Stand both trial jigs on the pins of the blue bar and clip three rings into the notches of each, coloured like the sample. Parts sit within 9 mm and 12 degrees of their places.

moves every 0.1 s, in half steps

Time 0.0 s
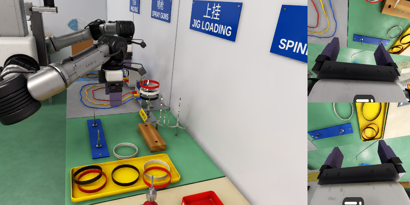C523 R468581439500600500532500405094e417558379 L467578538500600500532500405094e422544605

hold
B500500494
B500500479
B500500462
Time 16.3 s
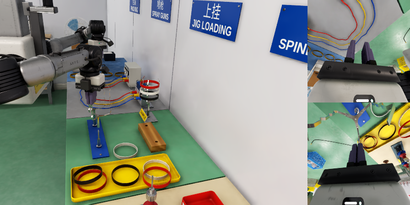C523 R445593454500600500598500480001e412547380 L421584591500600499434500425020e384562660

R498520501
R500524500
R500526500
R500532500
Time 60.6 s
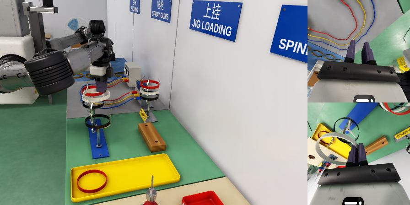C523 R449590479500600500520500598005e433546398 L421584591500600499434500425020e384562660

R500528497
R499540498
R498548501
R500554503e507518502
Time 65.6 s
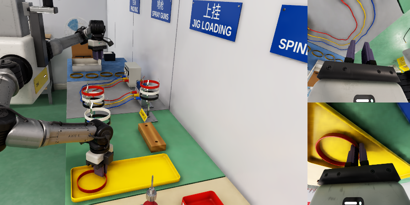C523 R458652424500600500544500590006e403574372 L421584591500600499434500425020e384562660

hold
hold
hold
hold
R500460500
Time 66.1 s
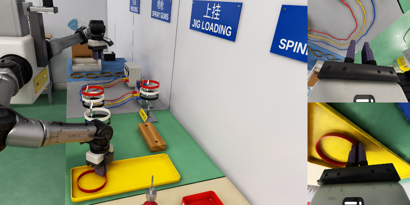C523 R458652424500600500544500590005e403574372 L421584591500600499434500425020e384562660

R500418500
R500396503500496500500
R498392507500494500500
R499390514500492500500
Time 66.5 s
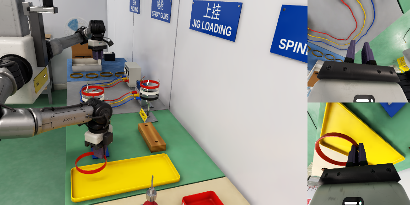C523 R457632425500600500542500591005e399571370 L421584591500600499434500425020e384562660

R498390520500492500500
R497390528500492503500
R496394537500490503500e526466513
R494398549500490500500
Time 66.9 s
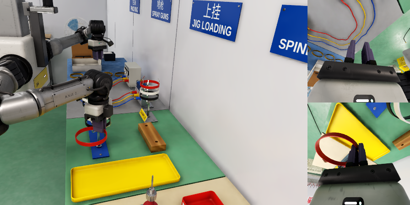C523 R457606432500600500535500594005e401566371 L421584591500600499434500425020e384562660

R491406559500490500500
R489418571500490500500
R489428584500490500500
R486446594501490502500e562450545
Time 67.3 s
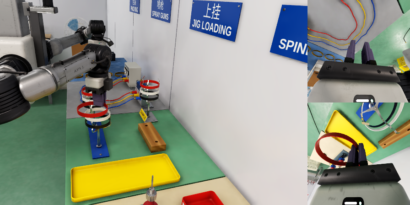C523 R454590445500600500529500596005e411557377 L421584591500600499434500425020e384562660

R486462602501490502500e566446555
R485484608500492500500e569454562
R485502608500494500500e571466568
R486520597501494502500e563478565
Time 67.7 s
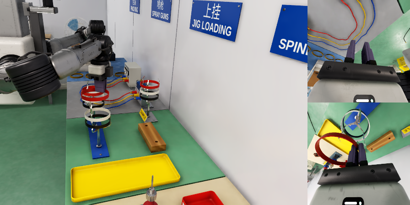C523 R450586471500600499523501597005e426547391 L421584591500600499434500425020e384562660

R490530576e550488555
R494522543502498499500
hold
hold
